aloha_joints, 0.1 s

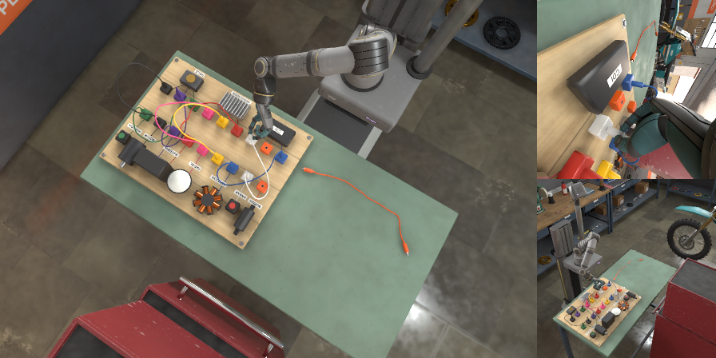R joints -15 40 -65 124 -76 -76 -15, 458 -188 51, 66 -32 -68, 37 93 -7, 1, tips 13 30 103, 14 50 103, 6 36 61. Torso joints 532. Base. Camera 787 75 1159, -20 -12 -97, -53 85 0
[-0.258, 0.693, -1.137, 2.156, -1.326, -1.333, -0.259, 0.01, 0.013, 0.030, 0.103, 0.014, 0.050, 0.103, 0.006, 0.036, 0.061, 0.532, 0.000, 0.000, 0.000]

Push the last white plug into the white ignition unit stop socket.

[-0.258, 0.706, -1.136, 2.150, -1.314, -1.336, -0.257, 0.01, 0.013, 0.028, 0.103, 0.013, 0.051, 0.104, 0.006, 0.036, 0.062, 0.531, 0.000, 0.000, 0.000]
